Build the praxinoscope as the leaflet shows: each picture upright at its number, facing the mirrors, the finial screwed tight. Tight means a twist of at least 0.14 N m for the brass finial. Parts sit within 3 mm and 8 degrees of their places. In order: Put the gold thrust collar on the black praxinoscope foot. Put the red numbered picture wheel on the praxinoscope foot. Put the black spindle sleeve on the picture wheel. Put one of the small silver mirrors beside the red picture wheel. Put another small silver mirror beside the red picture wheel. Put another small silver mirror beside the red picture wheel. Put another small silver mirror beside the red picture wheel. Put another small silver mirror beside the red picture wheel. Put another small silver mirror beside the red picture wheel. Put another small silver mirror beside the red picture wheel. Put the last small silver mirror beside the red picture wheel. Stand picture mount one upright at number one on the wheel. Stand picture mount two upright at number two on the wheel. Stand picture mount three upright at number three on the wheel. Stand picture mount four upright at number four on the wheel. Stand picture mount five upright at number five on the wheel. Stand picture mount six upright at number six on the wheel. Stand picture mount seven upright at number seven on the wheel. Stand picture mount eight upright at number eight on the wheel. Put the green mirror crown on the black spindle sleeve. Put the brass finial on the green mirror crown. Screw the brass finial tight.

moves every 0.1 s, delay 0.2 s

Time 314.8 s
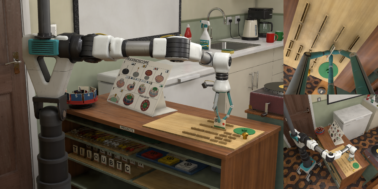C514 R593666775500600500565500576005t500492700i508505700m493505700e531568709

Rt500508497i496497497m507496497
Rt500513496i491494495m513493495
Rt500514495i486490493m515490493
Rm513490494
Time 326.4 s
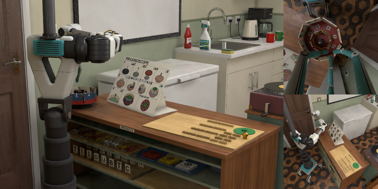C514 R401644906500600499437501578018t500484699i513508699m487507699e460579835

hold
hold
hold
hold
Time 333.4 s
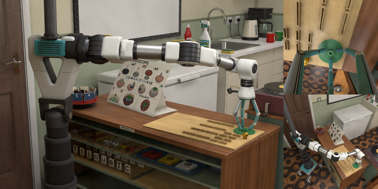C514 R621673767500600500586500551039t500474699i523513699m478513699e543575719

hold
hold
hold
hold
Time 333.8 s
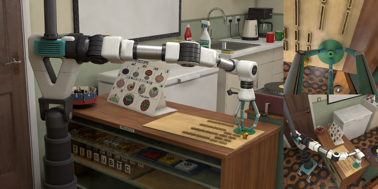C514 R620675767500600500586500551039t500474699i523513699m478513699e543575720

hold
Rt500504500i496498500m504498500
hold
Rt500504500
Rt500504500i497498500m503498500
Rt500504500i497498500m503498500
Rt500504500i497498500m503498500
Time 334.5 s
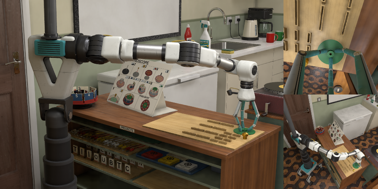C514 R620675767500600500586500551030t500479699i519511699m482511699e543575720

Rt500504500i497498500m504498500
Rt500500501i497498500m499500500
Rt500499500i496498500
Rt500505498i496497498m506496498
Rt500510496i490494496m513493496
Rt500511497i489493496m514492496
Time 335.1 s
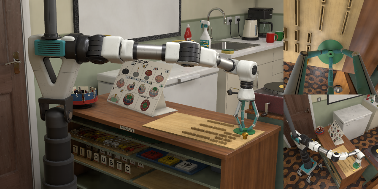C514 R620675767500600500586500551021t500483699i514508699m484509699e543575720

R498494499t500512497i486492495m515491495
R498488499t500511497m514491495
R498476499
R498462499i487492495
R495447501500499500500
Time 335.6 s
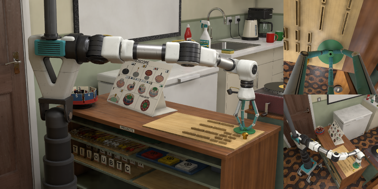C514 R621673767500600500586500551020t500484699i513508699m485509699e543575720

R490432503500498500500
R476433510500495500500t500512496i486491494m515490494
R457448520500490500500t500513496i484490494m517489493e496494480
R439467530499486500500t500515495i482489493m519488492e494496480
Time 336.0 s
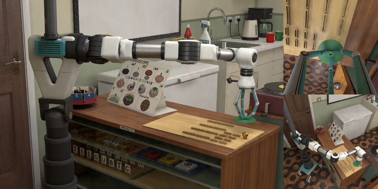C514 R619657768500600500586500552020t500484699i513508699m485509699e542572716

R428483536499483500500t500516494i481488492m520487491
R423491538500482501500
R421496539500482501500i482488492
R420497540500482501500
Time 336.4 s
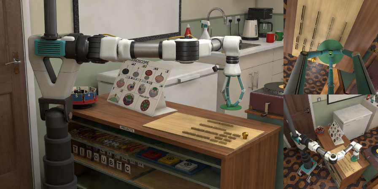C514 R602647777501600500577500564019t500484699i513508699m486509699e540569708

R420497541500481501500
R420497541500481501500
R421497540500481501500
R421497540500482501500
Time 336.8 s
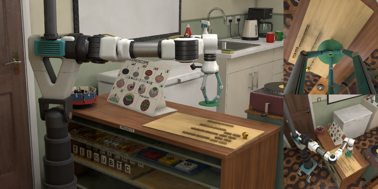C514 R577646791501600500563500578019t500485699i513508699m486509699e539568706

R422497540500482501500
R422497541501482501500
R422497541501481501500
R422497541500481501500
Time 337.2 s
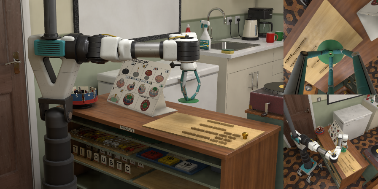C514 R553646804501600499546500589019t500485699i513508699m486509699e541570712

R422497541500481501500
R422497542500482501500e505516559
R422497542500482501500e502515563
R422497542500482500500e499514566
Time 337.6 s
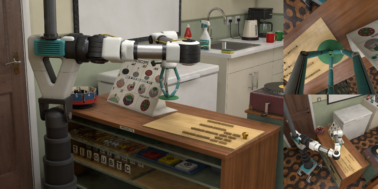C514 R529645818500600500526500596019t500485699i513508699m486509699e544574726

R422497543500481500500e494513572
R423497543501481500500
R423497543501481501500
R423497542501482501500
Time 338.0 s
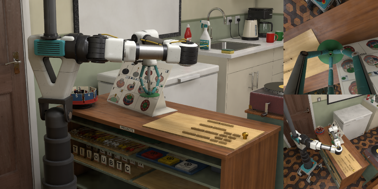C514 R506645832500600499507501600019t500485699i513508699m486509699e545579747

R423497542500482501500
R422498543500482500500
R423498543500481500500t500515495i483487492m519486491e461505574
R423498543501481500500
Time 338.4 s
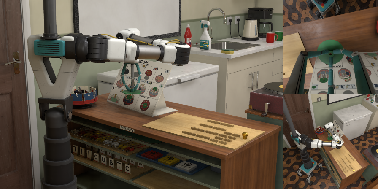C514 R482644847500600500487500599019t500485699i513508699m486509699e539584772

R423497543501481500500
R423497544501482500500
R423498544501482500500
R424498544501482501500
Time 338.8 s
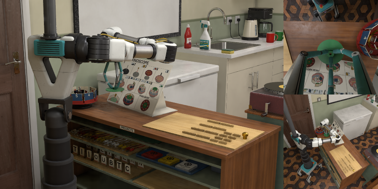C514 R458644861500600499466501594019t500484699i513507699m486509699e526585797

R424498544501481501500
R425498544501482500500
R425498544501482500500e428493542
R430498540501483500500e431491535
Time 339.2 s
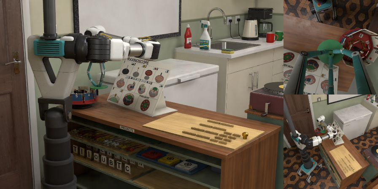C514 R435644876500600499448500586019t500484699i513507699m486509699e507586816

R440498534501485500500t501516495m518485492e440491526
R455501525502489500500
R470503517502493501500
R483503509
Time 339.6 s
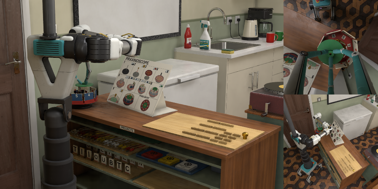C514 R414644889500600499434501575019t500484699i513507698m486508699e484583829

R492502504501498500500
R496501501
hold
hold
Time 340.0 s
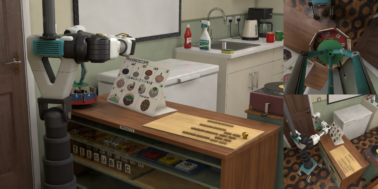C514 R409645893500600500430500572019t500484699i513507698m486508699e477583831

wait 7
R499500499
hold
hold
R499500499
R499502500499500499500
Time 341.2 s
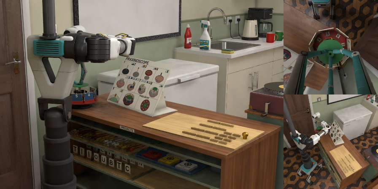C514 R408645893500600500430500572019t500484699i513507698m486508699e476583831

R499505500
R499506500
R499507500
R499507499
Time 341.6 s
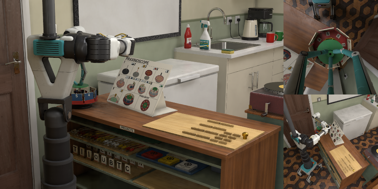C514 R409647893501600499430501571019t500484699i513507698m486508699e476583831

R499507499
R499505499
hold
R499500499
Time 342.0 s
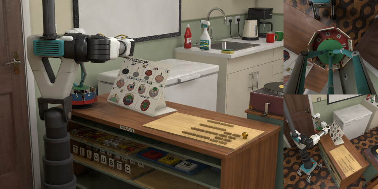C514 R409649893501600499430501572019t500484699i513507698m486508699e476585831

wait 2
R499503499t501516495i482489493m517486492
R499507499t501516495
R499511499t501516495
R499512499t501517495i483488493
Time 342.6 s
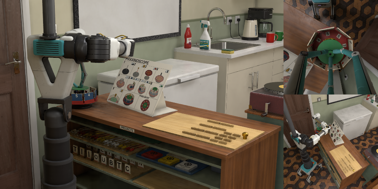C514 R409650893501600499430501572019t500484699i513507698m486508699e476585831

R499510499t501517495
R499507499t501517494
hold
hold
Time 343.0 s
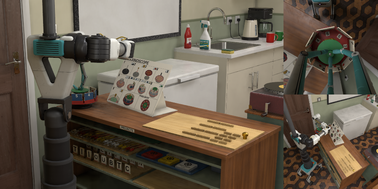C514 R409654893501600499430501572019t500483699i513507698m485507699e476587831

hold
Rt501513496i487491495m513490495
Rt500504499i496497499m505497499
R498498499t500499500i501500500m499500500
Rt500499500i501501500m499500500
R498496500t500498500i501501500m499500500
R499493500t500498500i502501500m498501500
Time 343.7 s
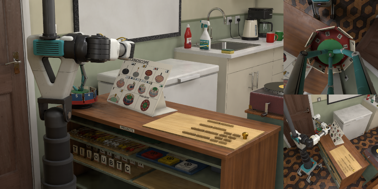C514 R409655893501600499430501572022t500482699i514508699m484508699e476588831

R499486499t500495500i505503500m495503500
R501480497t500494500i506504500m495504500
R510474491500503500500i505503500
R523472484500506500500e529489492
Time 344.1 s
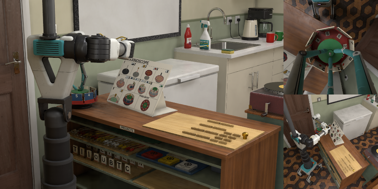C514 R409652893501600499430501572031t500477699i518511699m480511699e475587831

R542478473501510500500e550493483
R557487463501513501500i501500500e564499474
R566496455500515501500e573505464
R570499452499516500500
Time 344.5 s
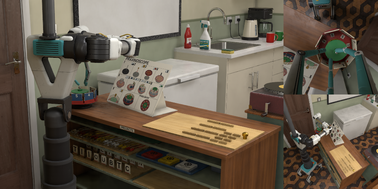C514 R417645888501600500435500576038t500474699i522513699m478513699e483584829

R570501451499516500500
R570501452499516499500
R569501451499516500500
R570501451499516500500
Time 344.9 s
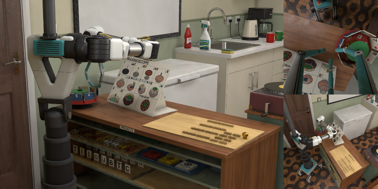C514 R439645873500600501449499586038t500474699i522513699m478513699e506585816

R570502451499517500500e555498435
R570502451499517499500e551495431
R569502451499517499500
R569501451499516499500
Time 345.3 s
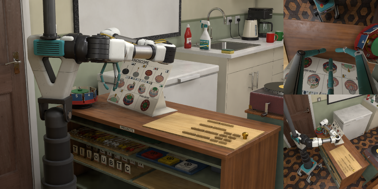C514 R461646857499600501465499594038t500474699i522513699m478513699e525587797

R569502450499516500500
R569502450499516500500
R569502450499516500500
R569502450499517499500
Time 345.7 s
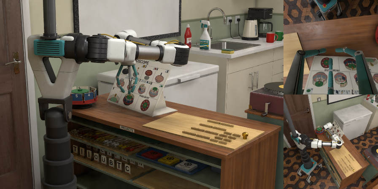C514 R483646842500600501483499599038t500474699i522513699m478513699e538585773

R569502451500517499500
R569502450500517499500
R569502450500516499500
R569502449499516500500
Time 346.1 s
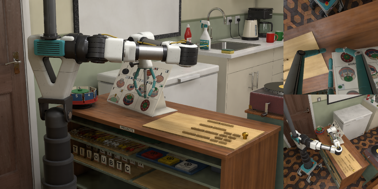C514 R505648826500600500501500600038t500474699i522513699m478513699e545580747

R568503450499516500500
R568503450500516500500
R569503449500517499500e485481440
R569503449500517499500
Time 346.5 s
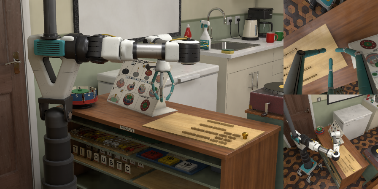C514 R527649810499600500519500598038t500474699i522513699m478513699e544573722

R568503449500517499500
R568504449500516499500
R568504448500516499500
R568503448500516499500e486492471
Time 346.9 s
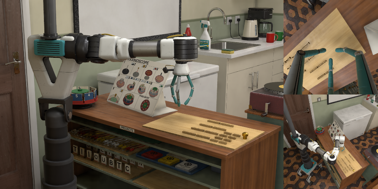C514 R549650794499600500536500593038t500474699i522513699m478513699e539567704

R568503447500517499500
R568503448500517499500
R568504447499516499500
R567504448499516499500
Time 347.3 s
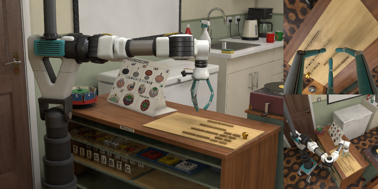C514 R570652777500600500552500585038t500474699i522513699m478513699e534564694

R567504448500516499500e501503501
R567504448500517499500
R567504448500516499500
R563506450500516499500
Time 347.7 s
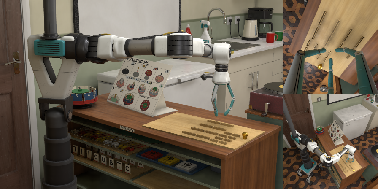C514 R592654761499600500567500575038t500474699i522513699m478513699e532563692

R552512458500513499500
R538519468500510499500
R523520480
R511516490499503499500
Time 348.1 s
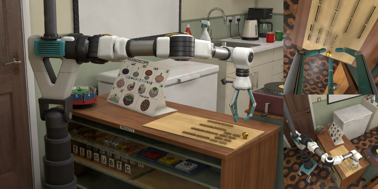C514 R611657745499600501578500563038t500474699i522513699m478513699e534565695

R503510496
R500505499
hold
R498500500
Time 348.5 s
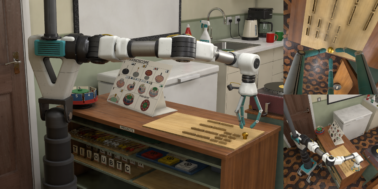C514 R616662742499600500580500560038t500474699i522513699m478513699e536566698

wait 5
R498498500
hold
hold
R498503500
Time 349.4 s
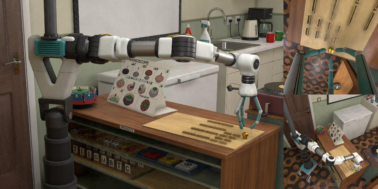C514 R616663742500600500580500560038t500474699i522513699m478513699e536566698

R498509500500501500500
R498518500500502500500
R498523499500503500500
R498521499
R498515499500502499500
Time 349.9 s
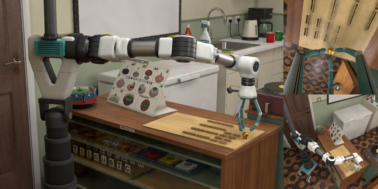C514 R615667742500600500581501559038t500474699i522513699m478513699e536566699

R498508499
hold
R498501499
hold
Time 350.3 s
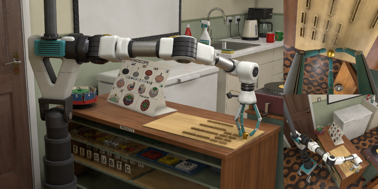C514 R615672742500600500582500557038t500474699i522513699m478513699e537567700

hold
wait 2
Rt500505500i496498500m504498500
hold
Rt500505500m504498500
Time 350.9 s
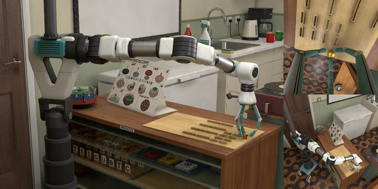C514 R615672742500600500582500557038t500474699i522513699m478513699e537567700

Rt500505500i497498500m504498500
Rt500505500i497498500m504498500
Rt500499500i497498500m500499500
Rt500499500i500500501m499500500
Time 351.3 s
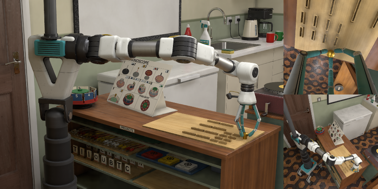C514 R615672742500600500582500557026t500481700i517510699m483510700e537567700

Rt500509498i492496498m509494497
Rt500516495i484491494m518490493
Rt500515495i483490493m518490493
R498495500
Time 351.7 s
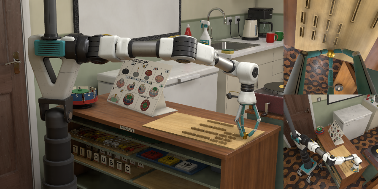C514 R615672742500600500582500557024t500483699i516510700m484510699e537567700

R498488500t500512496m517489494
R498476500
R498462499
R496447501500499500500e497499492
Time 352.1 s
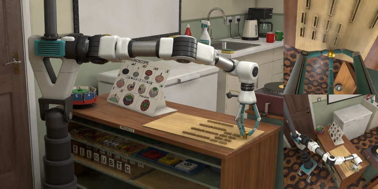C514 R615671742500600500582500557023t500484699i515510699m484510699e537567700

R492432503500496500500
R480434513500488501500t500514495i481488492m520489492
R464448525500477501500t500516494i479487491m522487491
R448468538500466501500t500518494i476486490m524486490
